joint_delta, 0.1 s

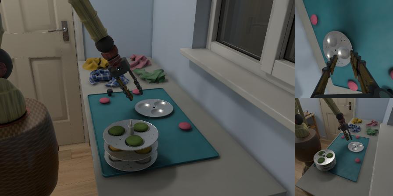R joints -17 4 46 99 -68 23 18, 600 67 92, 43 -25 -87, -75 43 -50, 44. Torso joints 182. Base. Camera 94 -964 617, 44 79 -43, 88 -48 3

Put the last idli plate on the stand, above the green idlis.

R499499509495492500511500 B500500500
